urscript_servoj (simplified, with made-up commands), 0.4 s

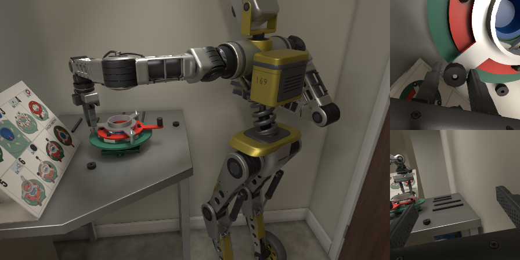R joints -46 -3 13 136 -67 63 -100, 256 -110 138, 60 76 25, 78 -63 5, 110. L joints 44 96 -49 93 -86 84 -86, 335 549 109, 0 1 -100, -100 -9 0, 36. Torso joints 432. Base. Camera -626 771 514, 72 -53 -44, -59 -80 -1
right: servoj([-0.8091, -0.0474, 0.2213, 2.3768, -1.1675, 1.1043, -1.7450])
right: rq_move(0)
left: servoj([0.7616, 1.6713, -0.8631, 1.6192, -1.5089, 1.4674, -1.5093])
left: rq_move(172)
set_torso([0.432])
set_base([0.000, 0.000, 0.0000])

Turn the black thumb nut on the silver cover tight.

left: servoj([0.7552, 1.6725, -0.8578, 1.6211, -1.5091, 1.4667, -1.3330])
set_base([0.000, 0.000, 0.0003])
